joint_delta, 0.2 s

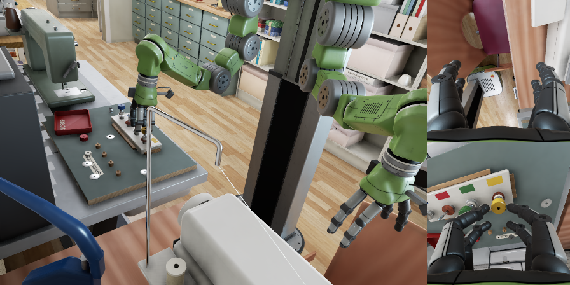R joints -6 -13 52 84 113 153 45, 485 -166 105, 13 -4 -99, 25 97 0, 30, tips 18 -23 146, 18 23 146, -18 22 147, -18 -23 146. L joints 53 -18 96 37 115 154 -134, 333 527 181, 0 0 -100, 96 -28 0, 126, tips 18 74 147, 18 -74 147, -18 -74 147, -18 74 147. Torso joints 669. Base. Camera 904 660 625, -58 -63 -52, -78 61 12

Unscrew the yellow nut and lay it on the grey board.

R491518479503413561724501t500500500i500500500m500500500r500500500 L500499497503502498502500 T501 B500500500
